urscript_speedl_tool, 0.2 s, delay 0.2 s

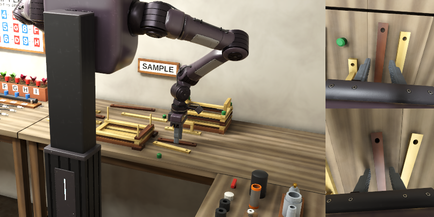R 92 712 1648, 0 100 0, -29 0 -96, 41. L -402 692 1970, 0 100 0, 37 0 93, 41. Base. Camera 1535, 1 33 94, 100 -4 0

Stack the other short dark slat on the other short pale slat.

speedl(in_tool([-0.001, 0.000, 0.003, 0.00, 0.00, 0.00]), a=5) # right
rq_move(253) # right
speedl(in_tool([0.000, 0.000, 0.000, 0.00, 0.00, 0.00]), a=5) # left
rq_move(160) # left
set_base([0.000, 0.000, 0.00])
